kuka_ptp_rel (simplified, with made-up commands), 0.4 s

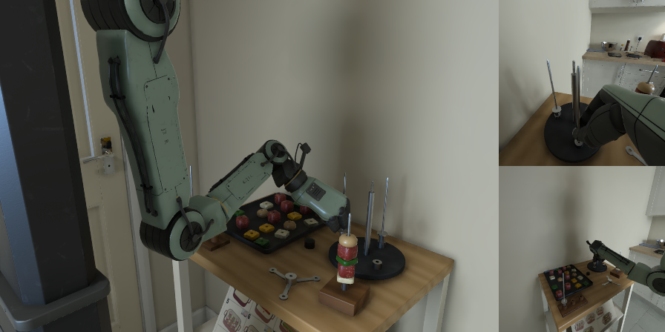R joints -10 1 106 -44 -86 111, 586 -68 98, 54 -5 -84, -8 -100 0, 0, tips 20 44 149, 22 63 151, 8 54 76, -14 52 67. Torso joints 791. Base. Camera -253 -614 584, 65 69 -32, 73 -69 -1

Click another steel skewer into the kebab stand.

PTP_REL {A1 -0.06, A2 -0.09, A3 -0.66, A4 -0.06, A5 0.49, A6 0.56}
GRIP(0.4)
